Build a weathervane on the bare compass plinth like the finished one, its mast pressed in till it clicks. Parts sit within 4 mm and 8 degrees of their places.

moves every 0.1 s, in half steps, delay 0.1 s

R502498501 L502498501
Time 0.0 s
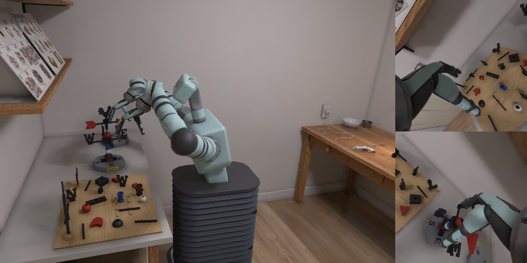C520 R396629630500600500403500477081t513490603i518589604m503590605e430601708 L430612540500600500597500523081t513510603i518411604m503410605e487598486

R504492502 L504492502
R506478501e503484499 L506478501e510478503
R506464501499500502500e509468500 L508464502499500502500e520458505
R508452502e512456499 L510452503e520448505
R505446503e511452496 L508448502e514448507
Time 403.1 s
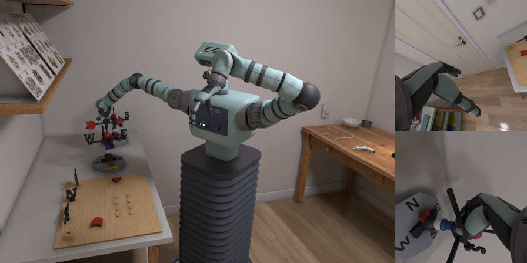C520 R356664725537585537435495576000t514529590i516546592m506537555e414584675 L500577489500600500562500578081t513510603i518411604m503410605e585557492

Rt500503499i501496497m500500501
Rt500502499i501497498
hold
hold
Rt500501500i500499499
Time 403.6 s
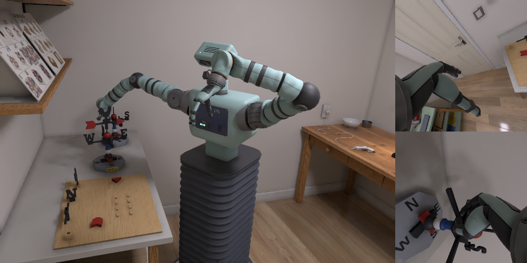C520 R356664726537585537435495576000t514529590i516546591m506537556e414584675 L500577488500600500562500578081t513510603i518411604m503410605e585557492

Rt500501500i499500500
Rt500499500i500501500
Rt500498500i500502500
Rt500497500i500503500
Rt500497500i500503500
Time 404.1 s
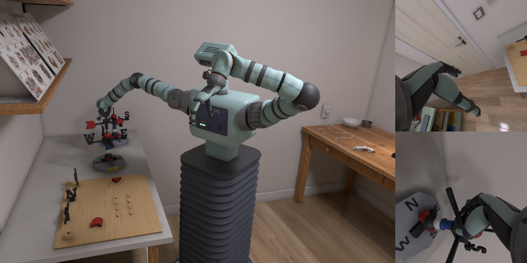C520 R356664726537585537435495576002t514528591i516548591m506537556e414584675 L500577489500600500562500578081t513510603i518411604m503410605e585557492

Rt500495500i499507500m500499502
Rm500499504
Rt500498500i499505500m500500505
hold
R499488497m500500503
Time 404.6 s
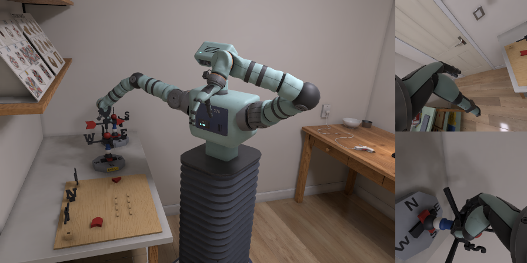C520 R356664726537585537435495576010t514523590i515555591m506536559e414584675 L500577489500600500562500578081t513510603i518411604m503410605e585557492

R491472491
R485450481500498500500
R480428474500496500500
R478414469498490499500
R479406462496482498500
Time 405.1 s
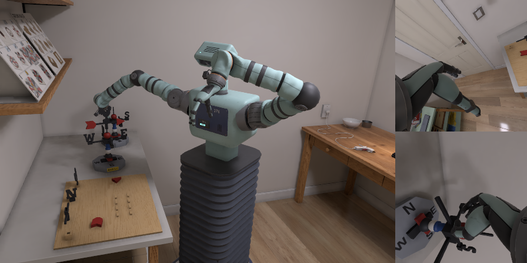C520 R352652721536585538433495574010t514523590i515556591m506536562e416577675 L500577489500600500562500578081t513510603i518411604m503410605e585557492

R482406455495474497500
R482410446495468497500e535456515
R485420436495466497500
R488432427495468497500
R491444421495466497500
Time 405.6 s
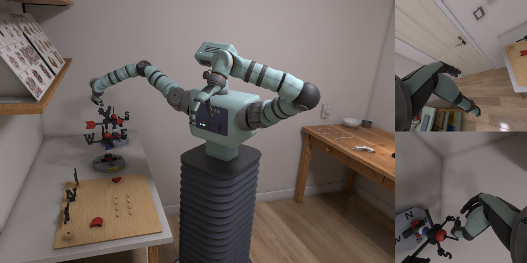C520 R346631708528586542417499556010t514523590i515556591m506536562e423567678 L500577489500600500562500578081t513510603i518411604m503410605e585556493

R493458416493464496500
R499472414494466495500
R503482414493466496500
R507492416493466496500
R508496419494466495500
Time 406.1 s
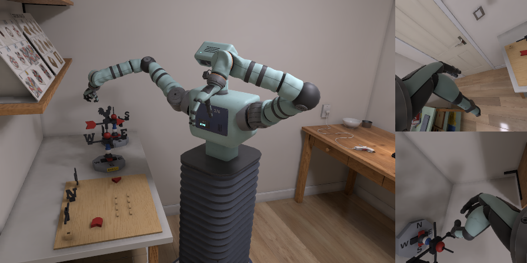C520 R344621685516588545404504526010t514523590i515556591m506536562e428562679 L500577488500600500562500578081t513510603i518411604m503410605e585556492

R508500419494464495500
R508502421493464496500
R509502424495466497500
R511502425496466496500
R513500426494466495500
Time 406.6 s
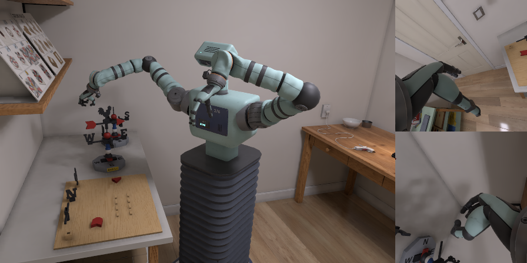C520 R344622663505589545401509493010t514523590i515556591m506536562e429561680 L500577489500600500562500578081t513510603i518411604m503410605e585556492

R512500428494466495500
R512500428493464496500
R514500429493464496500
R513500430496466496500
R512500432496466496500
